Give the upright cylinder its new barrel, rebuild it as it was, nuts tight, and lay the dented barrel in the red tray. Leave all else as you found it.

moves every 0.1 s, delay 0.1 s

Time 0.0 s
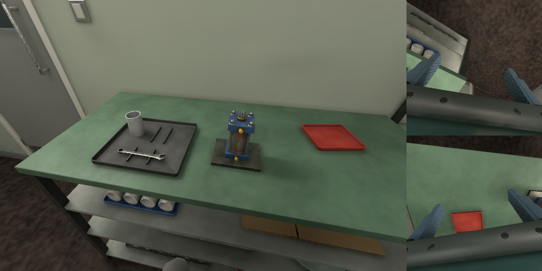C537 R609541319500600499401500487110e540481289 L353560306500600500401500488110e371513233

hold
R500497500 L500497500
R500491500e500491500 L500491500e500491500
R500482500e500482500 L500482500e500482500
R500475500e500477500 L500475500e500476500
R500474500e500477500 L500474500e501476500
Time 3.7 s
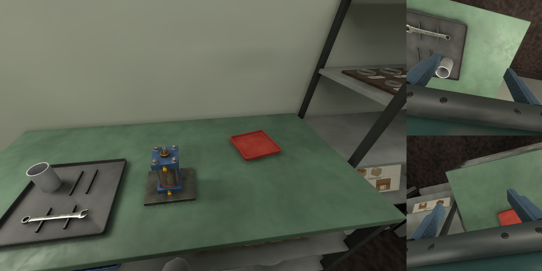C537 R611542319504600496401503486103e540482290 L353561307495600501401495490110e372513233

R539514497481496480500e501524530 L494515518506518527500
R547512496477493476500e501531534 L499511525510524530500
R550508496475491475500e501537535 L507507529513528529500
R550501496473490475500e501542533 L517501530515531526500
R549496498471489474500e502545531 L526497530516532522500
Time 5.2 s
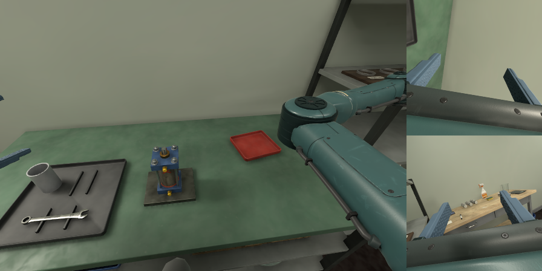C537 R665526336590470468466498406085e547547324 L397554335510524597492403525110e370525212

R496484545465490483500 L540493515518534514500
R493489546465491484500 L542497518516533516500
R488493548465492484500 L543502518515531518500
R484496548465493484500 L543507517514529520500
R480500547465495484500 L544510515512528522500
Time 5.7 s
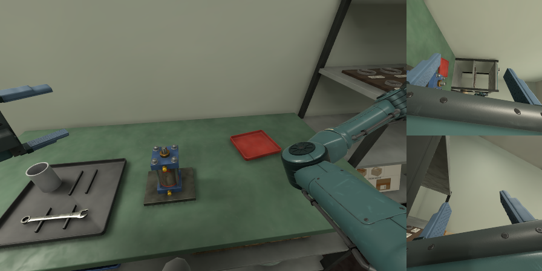C537 R662520360578438513473449419085e555571319 L419552344560507579525404490110e365544226

R478502545465496483500 L545513513511527523500
R473506547465496483500 L544515510510526523500e511521552
R465513556465497482500 L543519511509527524500e515516554
R457520561466497482500 L539523512509527525500
R449526566467496483500 L537524511509527526500
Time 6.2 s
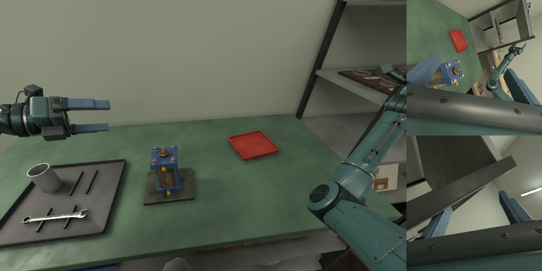C536 R653517377558436551448423463082e570591310 L442559351585527545548426453110e368557256

R497504510500500501500 L489502508496494494500 B500500500
R502505503514495509497 L471495508492483483500
hold
hold
hold
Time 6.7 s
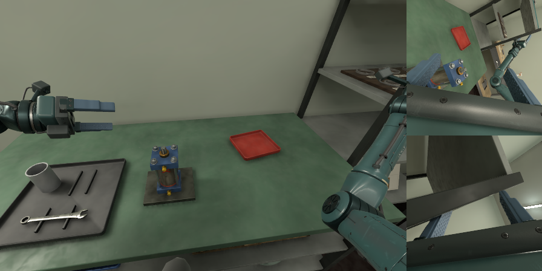C537 R654518377557438554441423475083e578593303 L442560350585527544548426453110e370558257

R492496505
R493497504
R494497503
R495497502
R496497501
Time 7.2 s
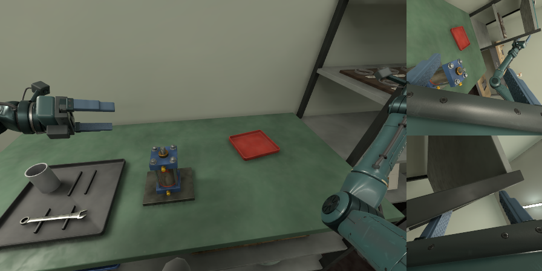C537 R653518377557438555443423472082e577593303 L442560350585527545548426454110e370557257

R497497501
R498497500
hold
R498498499503498501503
R497500494 L505503499500507505500
R497505488 L513507498501516511500
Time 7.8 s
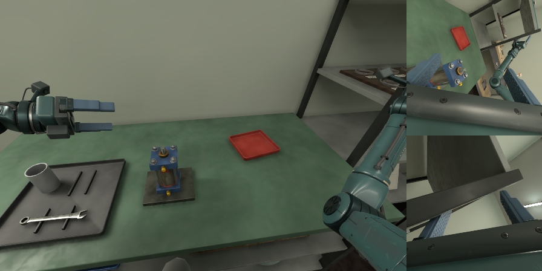C537 R654518377556438555444423470085e578593302 L442560350585528544548426453110e370557256

R494510483501500501500 L524512497502527519500
R490515479 L531517495503537528500
R482523475 L534519496505542533500e543477568
R475530470 L533519497507542536500
R476528473 L530518498510538536500
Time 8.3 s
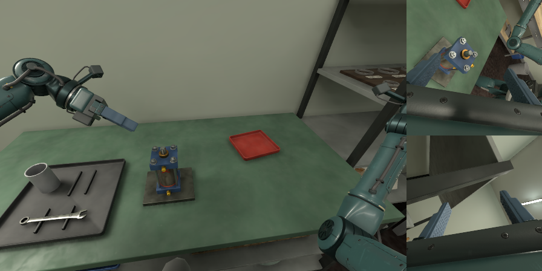C537 R647527366556438555445423469085e575603294 L457568349576564497539450423110e383553281

R482520479 L529518500513536536500
R487512490498501496500 L529517503516533535500
R489507499493503492500 L529515505518531534500
R484504505487506486500 L525512506517525528500
R477504508481509479500 L519509506515518521500
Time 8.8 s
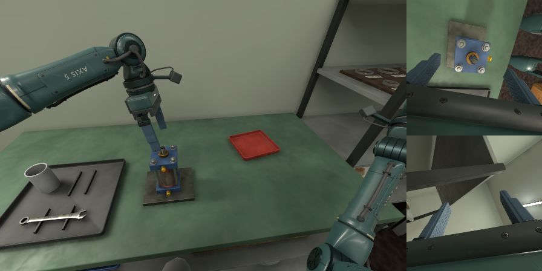C537 R638535360553438557438425476085e567612283 L472576350515598490503489401110e410538302

R468506511478511474500 L510505504510510512500
R463507512477511471500
R458507512479510469500
R455508512481509468500 L500500500
R453508512483508469500e528497477
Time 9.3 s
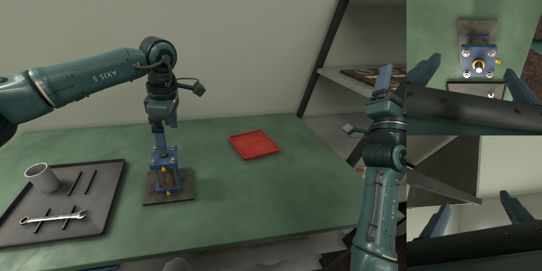C537 R620539366535440572408463514085e577615270 L476578351500600500491500400110e418534305

R452507511486506469500e533493479
R449507509488505469500e531490483
R448507508490504470500e528488488
R445507506492504470500e527487492
R445508504494503470500e527485496
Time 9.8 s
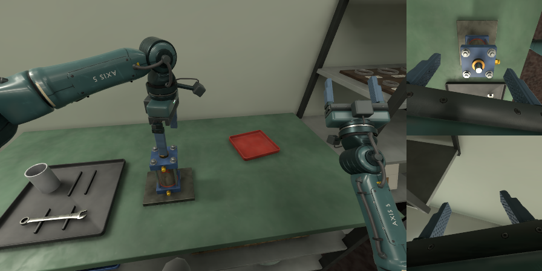C537 R593543370511444582406522528085e592612261 L476578351500600500491500400110e418535305

R443508502496501470500e526484500
R444507500497500471500
R444508498499500470500
R444508497500500470500
R445510496501499469500
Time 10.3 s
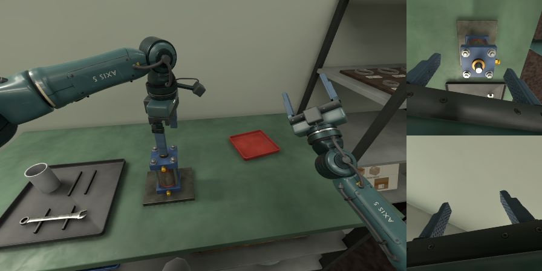C537 R563547370485449585432568528085e604603261 L476578351500600500491500400110e418535305

R448511496502499467500
R452513496504499465500
R455514497505499463500
R461517499507500460500
R468519502508500458500
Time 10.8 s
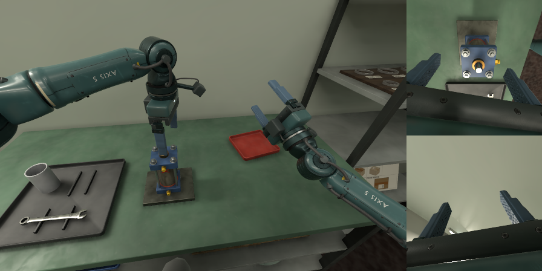C537 R539553368459461582478592533085e614590271 L476578351500600500491500400110e418535305

R475521507509498457500
R480522510510497457500
R482524511512494458500
R481525510513489459500
R479526506513485461500
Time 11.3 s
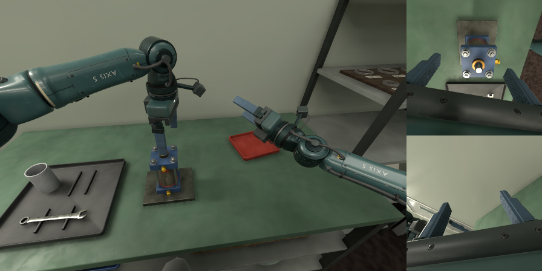C537 R525566372433490574548570553085e619571282 L476578351500600500491500400110e418535305

R476528501512481464500
R474530495512477467500
R473532490511474470500
R474535485509473473500
R476536481508471475500e482499521
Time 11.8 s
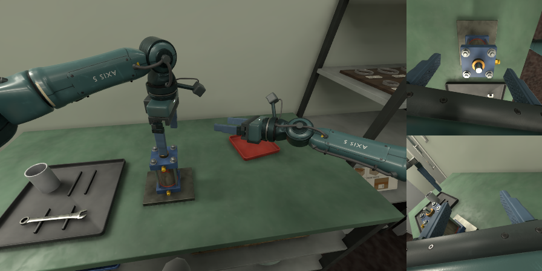C537 R512582371414523545549521584085e615562294 L476578351500600500491500400110e418535305

R480537476507470477500
R484537473507469478500
R489536473505470480500
R494531476503473483500
R498523481502480487500
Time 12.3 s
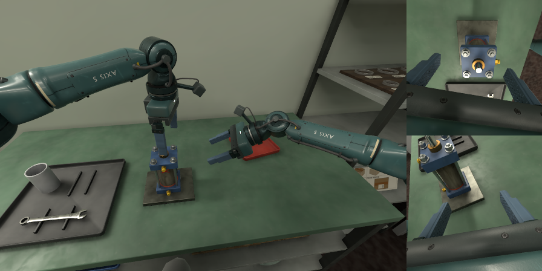C537 R504601358417555502502498600085e605562304 L476578351500600500491500400110e418535305

R500515487501487492500
R501508493500493496500
hold
hold
R492504498 L493502497500500500470
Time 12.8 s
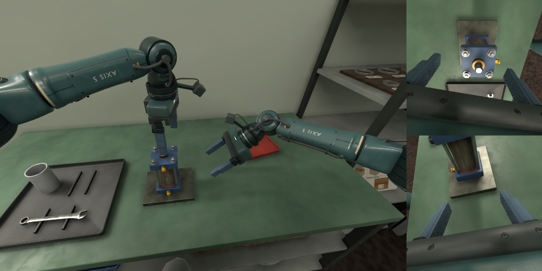C537 R504606354424564489484498599085e600562308 L476578351500600500491500400110e418535305

R483511495 L484505493500499500500
R471520491499501499500 L471510488500497500500
R464525489 L461513484500497500500
R465525489499500499500 L452516480500496500500
R473522492 L446518478499496500500
